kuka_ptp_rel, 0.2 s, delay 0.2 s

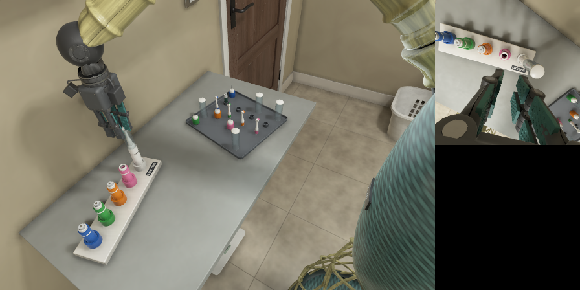R joints 132 4 36 86 -35 -57 33, 801 34 252, 1 0 -100, 18 -98 0, 24. Torso joints 663. Base. Camera 290 367 724, 37 -59 -72, -88 -46 -7

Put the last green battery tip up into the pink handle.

PTP_REL {A1 0.69, A2 3.34, A3 -2.08, A4 3.19, A5 -2.28, A6 1.66, A7 -0.64}
